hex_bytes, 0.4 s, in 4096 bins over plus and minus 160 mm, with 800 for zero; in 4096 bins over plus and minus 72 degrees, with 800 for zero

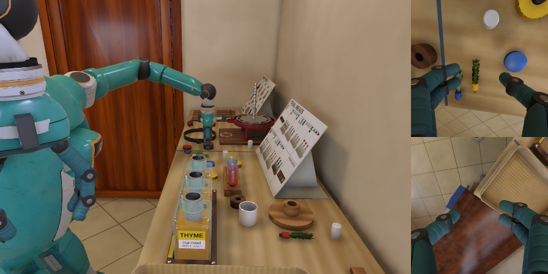R -195 207 297, 1 100 0, 79 -1 61, 58, tips 0 -38 145, 12 37 146, -12 37 147. L 11 465 1221, 1 100 8, 1 8 -100, 57, tips 0 38 145, 12 -37 146, -12 -36 147. Base. Camera 544, 0 34 94, 100 0 0

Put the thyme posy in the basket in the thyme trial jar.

8008008008008008008AB80080080080080080080080080076D7A1A0C7FE7F582CBBE80076380080089E7FF8008A08007FB804800
